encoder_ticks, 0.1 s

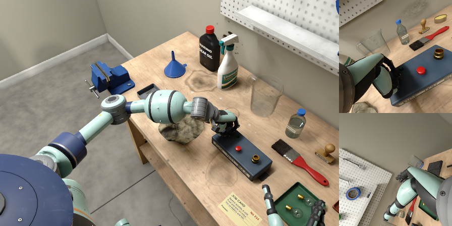R joints 36 52 -19 145 11 -78 150, 529 -235 1181, 81 59 7, 59 -80 -13, 96, tips 15 -12 123, 21 106 124, 4 106 125, -13 107 122. L joints 77 31 -71 87 52 -72 55, 673 104 932, -1 -13 -99, -100 4 0, 0, tips 17 -37 106, 21 -53 108, 6 -44 65, -10 -42 58. Torso joints 348. Camera 216 -303 1779, 31 58 -76, 81 -57 -10
2463,2642,1832,3697,2172,1165,3750,96,15,-12,123,21,106,124,4,106,125,-13,107,122,2919,2396,1243,3038,2642,1224,2675,0,17,-37,106,21,-53,108,6,-44,65,-10,-42,58,348

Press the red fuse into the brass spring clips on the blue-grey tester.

2464,2642,1831,3696,2172,1165,3750,96,15,-12,123,21,106,124,4,106,125,-13,107,122,2918,2394,1238,3039,2634,1222,2676,1,19,-45,102,21,-44,102,6,-44,64,-11,-43,56,348
